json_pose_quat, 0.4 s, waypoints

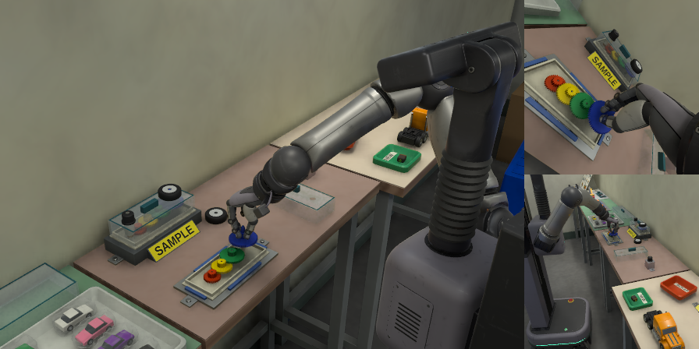R 430 87 65, 0 0 -100, 97 23 0, 3, tips 12 31 104, 20 44 105, 5 49 105, -8 36 46. Base. Camera -283 669 712, 65 -58 -49, -66 -75 1
{"arm": {"position": [0.430, 0.087, 0.065], "rotation": [0.001, -0.622, -0.783, 0.001], "gripper": 0.003, "thumb": [0.012, 0.031, 0.104], "index": [0.020, 0.044, 0.105], "middle": [0.005, 0.049, 0.105], "ring": [-0.008, 0.036, 0.046]}, "base": [0.000, 0.000, 0.000]}

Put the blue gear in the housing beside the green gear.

{"arm": {"position": [0.430, 0.088, 0.053], "rotation": [0.000, -0.625, -0.781, 0.002], "gripper": 0.000, "thumb": [0.013, 0.040, 0.101], "index": [0.019, 0.042, 0.105], "middle": [0.005, 0.042, 0.102], "ring": [-0.008, 0.035, 0.047]}}
